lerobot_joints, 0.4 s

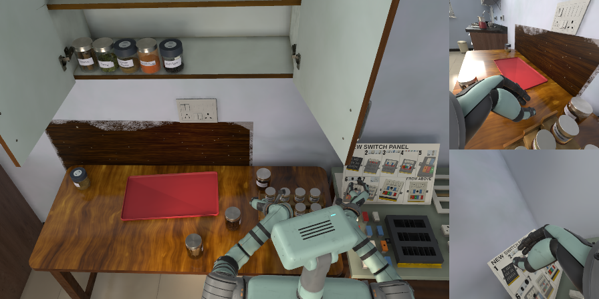R joints 26 29 -25 105 108 80 -59, 601 -267 1016, 98 12 -14, 15 -95 27, 15, tips 13 25 104, 18 53 105, 3 53 106. L joints 41 9 -34 93 108 127 -89, 578 117 920, 74 -12 -66, -9 -99 8, 15, tips 13 -25 105, 17 -53 105, 4 -53 105. Torso joints 265. Base. Camera -396 160 2267, 68 7 -73, 6 -100 -4
{"right_j1.pos": 26.5, "right_j2.pos": 28.6, "right_j3.pos": -25.3, "right_j4.pos": 105.1, "right_j5.pos": 108.0, "right_j6.pos": 80.2, "right_j7.pos": -58.9, "right_grip.pos": 19, "right_thumb_x.pos": 13.0, "right_thumb_y.pos": 25.5, "right_thumb_z.pos": 104.1, "right_index_x.pos": 17.7, "right_index_y.pos": 52.8, "right_index_z.pos": 104.9, "right_middle_x.pos": 3.5, "right_middle_y.pos": 53.4, "right_middle_z.pos": 105.7, "left_j1.pos": 40.9, "left_j2.pos": 9.2, "left_j3.pos": -34.0, "left_j4.pos": 92.9, "left_j5.pos": 108.2, "left_j6.pos": 126.9, "left_j7.pos": -89.1, "left_grip.pos": 19, "left_thumb_x.pos": 12.9, "left_thumb_y.pos": -25.4, "left_thumb_z.pos": 104.8, "left_index_x.pos": 17.3, "left_index_y.pos": -53.2, "left_index_z.pos": 105.4, "left_middle_x.pos": 3.5, "left_middle_y.pos": -53.4, "left_middle_z.pos": 105.3, "t1.pos": 265.4, "forward.pos": 0.0, "left.pos": 0.0, "turn_left.pos": 0.0}

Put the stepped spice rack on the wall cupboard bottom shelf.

{"right_j1.pos": 31.3, "right_j2.pos": 13.9, "right_j3.pos": -22.9, "right_j4.pos": 101.3, "right_j5.pos": 110.4, "right_j6.pos": 106.9, "right_j7.pos": -86.5, "right_grip.pos": 19, "right_thumb_x.pos": 12.9, "right_thumb_y.pos": 25.5, "right_thumb_z.pos": 104.1, "right_index_x.pos": 17.7, "right_index_y.pos": 52.8, "right_index_z.pos": 104.9, "right_middle_x.pos": 3.2, "right_middle_y.pos": 53.1, "right_middle_z.pos": 105.2, "left_j1.pos": 40.9, "left_j2.pos": 9.2, "left_j3.pos": -34.0, "left_j4.pos": 93.0, "left_j5.pos": 108.2, "left_j6.pos": 127.0, "left_j7.pos": -89.2, "left_grip.pos": 18, "left_thumb_x.pos": 13.0, "left_thumb_y.pos": -25.9, "left_thumb_z.pos": 105.0, "left_index_x.pos": 17.3, "left_index_y.pos": -53.3, "left_index_z.pos": 105.5, "left_middle_x.pos": 3.5, "left_middle_y.pos": -53.2, "left_middle_z.pos": 105.5, "t1.pos": 265.1, "forward.pos": 0.0, "left.pos": 0.0, "turn_left.pos": 0.0}
